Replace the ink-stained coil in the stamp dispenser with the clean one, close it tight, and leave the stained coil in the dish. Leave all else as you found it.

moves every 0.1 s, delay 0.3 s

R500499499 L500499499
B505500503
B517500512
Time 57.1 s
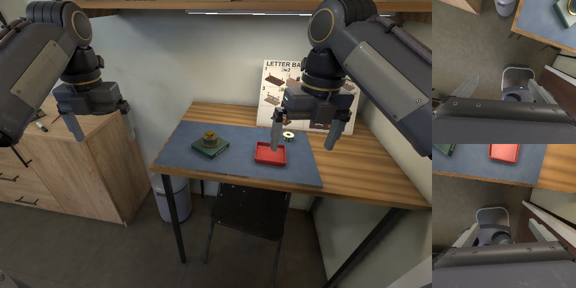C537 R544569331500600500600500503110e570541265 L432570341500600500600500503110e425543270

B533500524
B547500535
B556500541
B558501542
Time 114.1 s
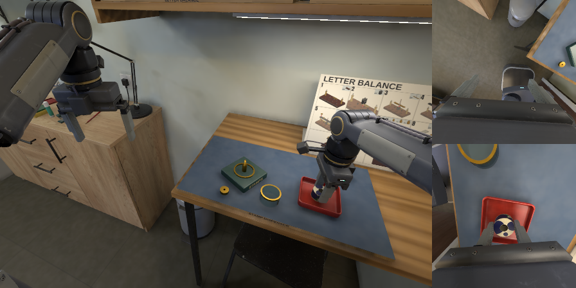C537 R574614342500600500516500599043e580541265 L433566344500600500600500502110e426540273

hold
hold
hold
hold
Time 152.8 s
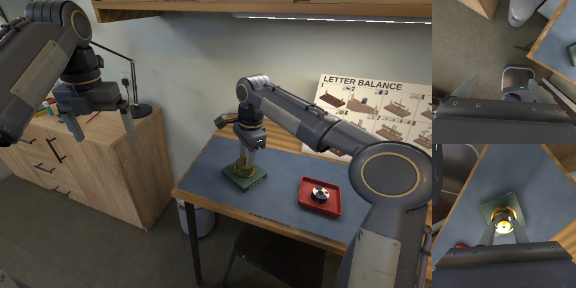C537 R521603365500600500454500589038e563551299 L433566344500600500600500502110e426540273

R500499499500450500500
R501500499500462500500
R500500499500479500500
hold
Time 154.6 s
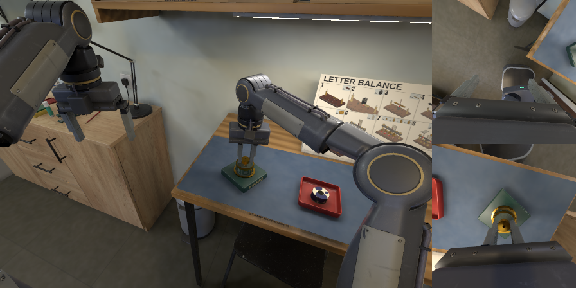C537 R522603366500600500401500513025e567554302 L433566344500600500600500502110e426540273

R500500499500559500500
R500500499500560500500
R500500499500559500500e495497498
R500500499500559500500
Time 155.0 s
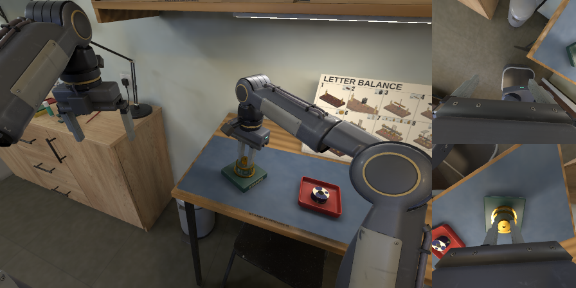C537 R522603366501600500436500577025e564552300 L433566344500600500600500502110e426540273

R500500499500559500500
R500500499500560500500
R500500499500559500500
R500500499500559500500
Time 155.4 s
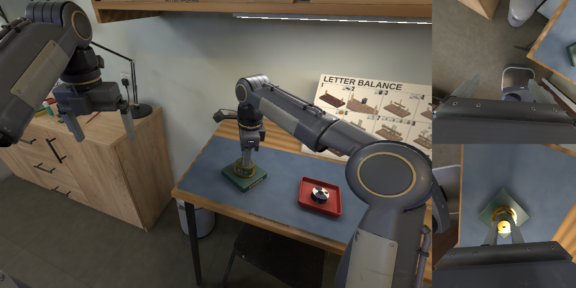C537 R522603365501600500514500599025e562550299 L433566344500600500600500502110e426540273

R500500499500559500500
R500500499500560500500
R500500499500560500500
R500500499500560500500
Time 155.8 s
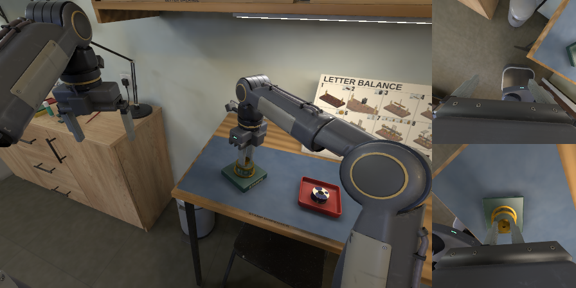C537 R522603366500600499583500556025e558548297 L433566344500600500600500502110e426540273

R500500499500560500500
R500500499500559500500
R500500499500559500500
R500500499500558500500
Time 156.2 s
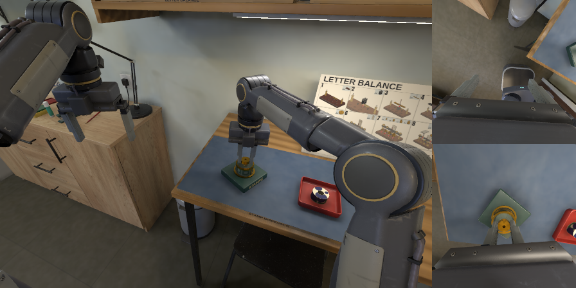C537 R522603365500600499597500476025e555546295 L433566344500600500600500502110e426540273

R500500499500558500500
R500500499500560500500
R500500499500561500500
R500500499500560500500e492500499
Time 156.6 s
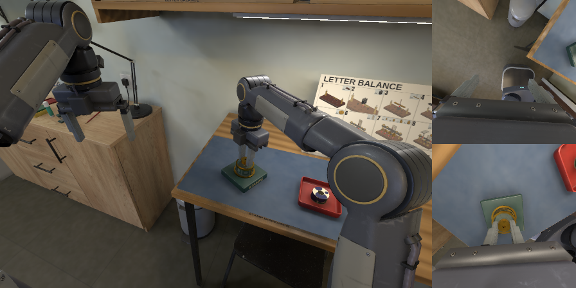C537 R522603365499600500548500412025e551545293 L433566344500600500600500502110e426540273

R500500499500558500500
R500500499500550500500
R500500499500539500513
R500499499500522500500
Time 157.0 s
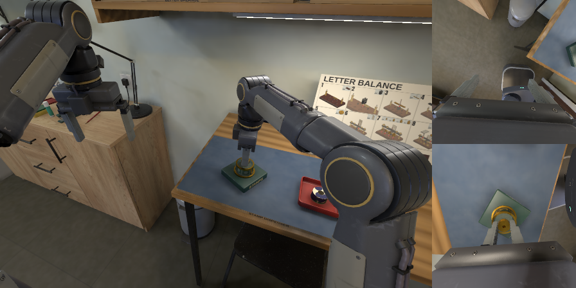C537 R522603366499600500467500406025e548544291 L433566344500600500600500502110e426540273

hold
hold
R501499499500497500500
R501500499500486500500
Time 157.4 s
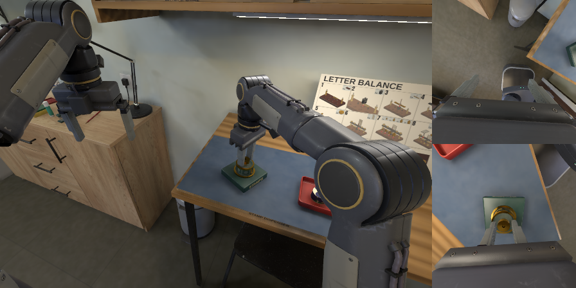C537 R521603366500600500428500431039e545543290 L433566344500600500600500502110e426540273

R501500499500473500500
R501499499500458500500
R500499499500448500500
R500499499500442500500
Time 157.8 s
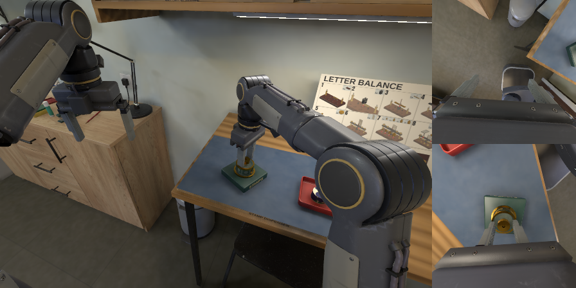C537 R522603366500600500442500418038e546544291 L433566344500600500600500502110e426540273

R500499499500441500500
R501499499500440500500
R501500499500441500500
R500500499500441500500
